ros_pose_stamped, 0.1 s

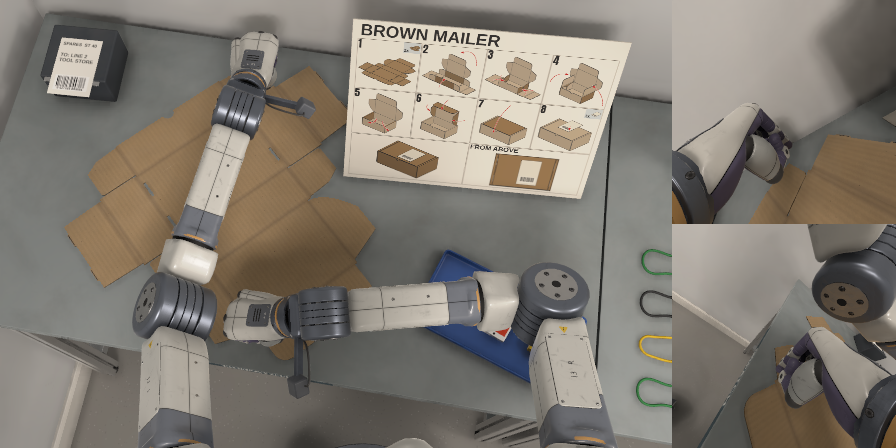R 356 194 41, 1 10 -99, 14 98 10, 0, tips 21 44 80, 17 48 125, 6 44 74, -10 40 66, -22 38 60. L 847 170 71, 41 -4 -91, -90 10 -41, 0, tips 21 -44 80, 17 -48 125, 6 -44 75, -10 -40 66, -22 -38 60. Camera 122 42 1245, 33 1 -94, 0 -100 -1
right_pose: {position: {x: 0.3557, y: 0.1944, z: 0.0408}, orientation: {x: 0.072, y: 0.996, z: 0.053, w: 0.002}}
right_gripper: {position: 0.0000}
right_thumb: {thumb_x: 0.0210, thumb_y: 0.0440, thumb_z: 0.0804}
right_index: {index_x: 0.0171, index_y: 0.0481, index_z: 0.1246}
right_middle: {middle_x: 0.0061, middle_y: 0.0439, middle_z: 0.0745}
right_ring: {ring_x: -0.0097, ring_y: 0.0399, ring_z: 0.0660}
right_little: {little_x: -0.0222, little_y: 0.0384, little_z: 0.0598}
left_pose: {position: {x: 0.8470, y: 0.1698, z: 0.0712}, orientation: {x: -0.651, y: 0.729, z: -0.157, w: 0.143}}
left_gripper: {position: 0.0000}
left_thumb: {thumb_x: 0.0213, thumb_y: -0.0444, thumb_z: 0.0804}
left_index: {index_x: 0.0172, index_y: -0.0478, index_z: 0.1245}
left_middle: {middle_x: 0.0061, middle_y: -0.0439, middle_z: 0.0745}
left_ring: {ring_x: -0.0102, ring_y: -0.0403, ring_z: 0.0662}
left_little: {little_x: -0.0224, little_y: -0.0384, little_z: 0.0596}

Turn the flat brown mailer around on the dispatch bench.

right_pose: {position: {x: 0.3556, y: 0.1950, z: 0.0410}, orientation: {x: 0.072, y: 0.996, z: 0.053, w: 0.001}}
right_thumb: {thumb_x: 0.0213, thumb_y: 0.0444, thumb_z: 0.0800}
right_index: {index_x: 0.0168, index_y: 0.0478, index_z: 0.1247}
right_middle: {middle_x: 0.0060, middle_y: 0.0436, middle_z: 0.0746}
right_ring: {ring_x: -0.0097, ring_y: 0.0399, ring_z: 0.0659}
right_little: {little_x: -0.0222, little_y: 0.0384, little_z: 0.0597}
left_pose: {position: {x: 0.8471, y: 0.1719, z: 0.0392}, orientation: {x: -0.653, y: 0.727, z: -0.159, w: 0.143}}
left_thumb: {thumb_x: 0.0212, thumb_y: -0.0445, thumb_z: 0.0804}
left_index: {index_x: 0.0164, index_y: -0.0480, index_z: 0.1249}
left_middle: {middle_x: 0.0060, middle_y: -0.0436, middle_z: 0.0747}
left_little: {little_x: -0.0220, little_y: -0.0383, little_z: 0.0601}
